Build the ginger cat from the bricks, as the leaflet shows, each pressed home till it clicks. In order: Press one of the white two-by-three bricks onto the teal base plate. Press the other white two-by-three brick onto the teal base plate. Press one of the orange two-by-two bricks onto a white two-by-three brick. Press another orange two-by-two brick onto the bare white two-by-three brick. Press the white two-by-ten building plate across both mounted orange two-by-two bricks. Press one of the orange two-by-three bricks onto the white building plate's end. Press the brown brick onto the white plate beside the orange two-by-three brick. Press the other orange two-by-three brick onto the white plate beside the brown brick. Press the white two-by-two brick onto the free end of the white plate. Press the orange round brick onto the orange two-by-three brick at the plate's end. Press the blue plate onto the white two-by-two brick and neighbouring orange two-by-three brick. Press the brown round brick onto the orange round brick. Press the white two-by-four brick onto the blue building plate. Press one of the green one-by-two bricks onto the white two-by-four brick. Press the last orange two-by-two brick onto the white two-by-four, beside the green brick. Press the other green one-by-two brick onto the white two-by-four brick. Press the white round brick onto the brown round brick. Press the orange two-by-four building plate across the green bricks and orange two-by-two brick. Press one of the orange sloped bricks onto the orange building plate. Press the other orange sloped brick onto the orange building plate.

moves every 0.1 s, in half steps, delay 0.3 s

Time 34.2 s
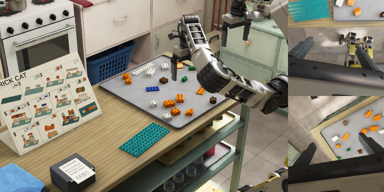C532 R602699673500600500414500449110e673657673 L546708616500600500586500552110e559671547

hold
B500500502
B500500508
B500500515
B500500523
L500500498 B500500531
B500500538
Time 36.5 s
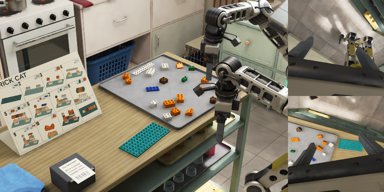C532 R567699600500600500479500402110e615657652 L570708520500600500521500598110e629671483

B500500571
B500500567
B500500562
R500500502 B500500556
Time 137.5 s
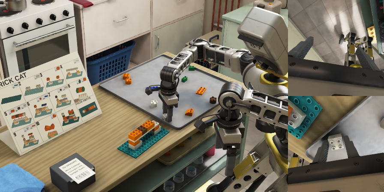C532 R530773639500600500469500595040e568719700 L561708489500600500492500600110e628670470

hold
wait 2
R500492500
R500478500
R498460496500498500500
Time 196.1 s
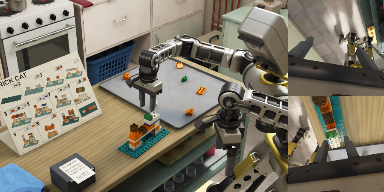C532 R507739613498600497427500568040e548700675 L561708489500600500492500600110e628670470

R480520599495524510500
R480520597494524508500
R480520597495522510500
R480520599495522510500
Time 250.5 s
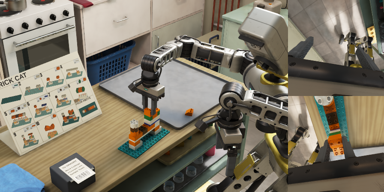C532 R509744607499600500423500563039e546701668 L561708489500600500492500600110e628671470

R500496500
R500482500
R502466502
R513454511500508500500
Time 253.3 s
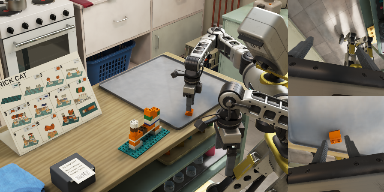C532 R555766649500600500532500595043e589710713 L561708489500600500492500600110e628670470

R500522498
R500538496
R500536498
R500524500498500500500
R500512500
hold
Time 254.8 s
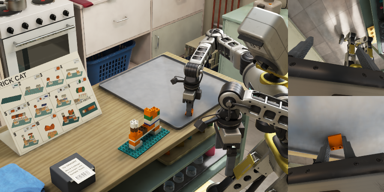C532 R555774649500600500532500595030e588712713 L561708489500600500492500600110e628670470

R487442489502490498500
R477440479502480498500
R466448472500470500500
R460456466500466500500
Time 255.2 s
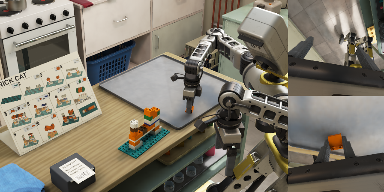C532 R555767648500600500530500595030e586710712 L561708489500600500492500600110e628670470

R456462465500464500500
R456466465500464500500e448480465
R458464464500464500500e454480469
R458464464500464500500e456478465
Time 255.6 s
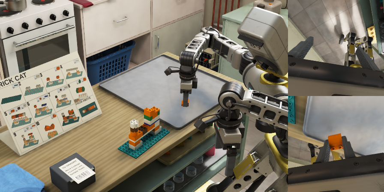C532 R547755641500600500508500600030e575707706 L561708489500600500492500600110e628670470

R458464464498464500500e460482464
R458464466498466500500
R458464464500466500500
R456466465500464502500
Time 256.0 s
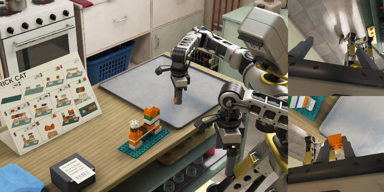C532 R538748633501600501480500598030e565702698 L561708489500600500492500600110e628670470

R456466465500464502500
R458470466500464500500
R458478464500464500500
R458486464500466500500
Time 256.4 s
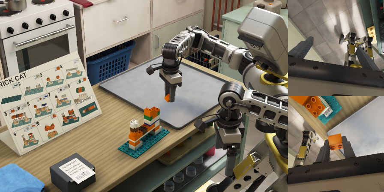C532 R529740625500600500454500589030e557699688 L561708489500600500492500600110e628670470

R460492466500466502500
R466502472498470502500
R477514481498480500500
R485518489500488500500
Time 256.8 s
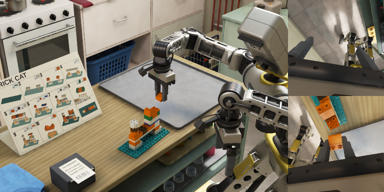C532 R519735617501600501432500574030e551697678 L561708489500600500492500600110e628670470

hold
hold
hold
hold
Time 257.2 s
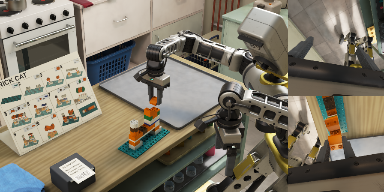C532 R515738613501600500422500563030e549698675 L561708489500600500492500600110e628670470

R502508502
R502518502
R500524500500502500500
R498526498
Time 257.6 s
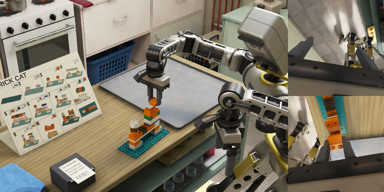C532 R515738614500600500423500563030e549699675 L561708489500600500492500600110e628670470

hold
R500504500
hold
hold
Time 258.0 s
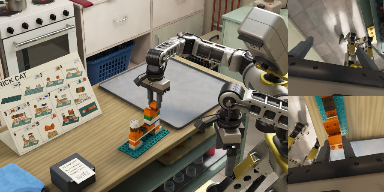C532 R515743614500600500423500564030e549701676 L561708489500600500492500600110e628670470

R500502500
R500504498
R500506498
R500508500
R500510500
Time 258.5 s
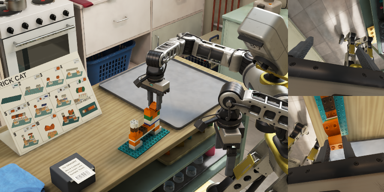C532 R515743613500600500423500564030e549701676 L561708489500600500492500600110e628670470

R500514500
R500520502
R500524502
R500524502
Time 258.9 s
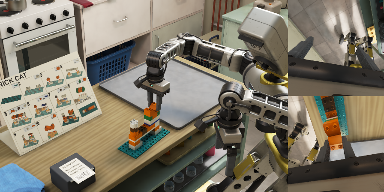C532 R515744613500600500423500564030e549701676 L561708489500600500492500600110e628670470

R500528502
R500532502
R500538504
R500542504
R500546504
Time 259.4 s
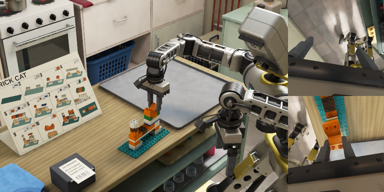C532 R515744613500600499423500564030e549702676 L561708488500600500492500600110e628670470

R500548504
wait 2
R500524502
R502506502502500498510
R502502500
R500498500
hold
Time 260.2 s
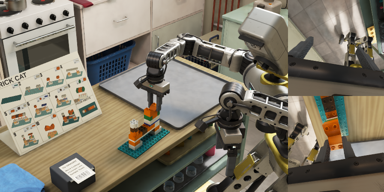C532 R515745613500600500423500564040e549702676 L561708489500600500492500600110e628671470

R500496500
R500486500
R500470500500500500520
R504456500
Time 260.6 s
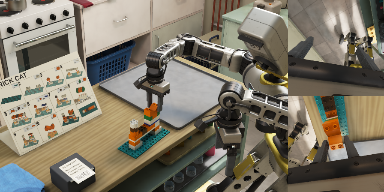C532 R515744613501600500423500564040e549702676 L561708489500600500492500600110e628670470

R508448502e506470502
R524444507e515456511
R541446512e523450521
R559454516e532450530
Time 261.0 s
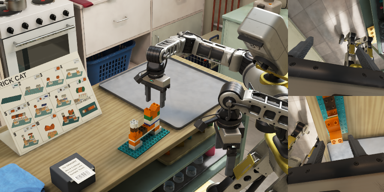C532 R516735614501600500423500564060e549697675 L561708489500600500492500600110e628670470

R569464520e534464536
R567476518e530482534
R555488515
R531496508
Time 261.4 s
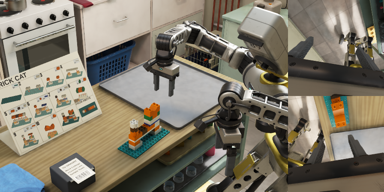C532 R528725617500600500423500564060e556687682 L561708489500600500492500600110e628670470

hold
hold
R500500500
hold
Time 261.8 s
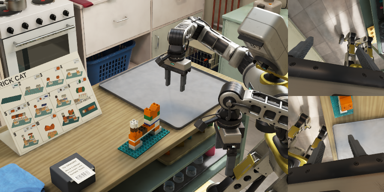C532 R535723619500600500423500564060e558686685 L561708489500600500492500600110e628670470

hold
hold
hold
hold
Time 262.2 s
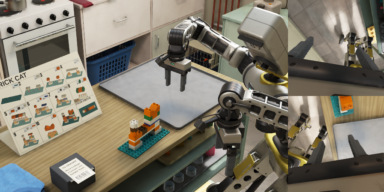C532 R535723619501600500423500564060e558686685 L561708489500600500492500600110e628670470

hold
hold
hold
hold
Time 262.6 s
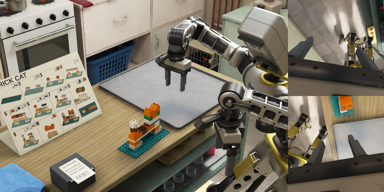C532 R535723619501600500423500564060e558686685 L561708489500600500492500600110e628670470

done
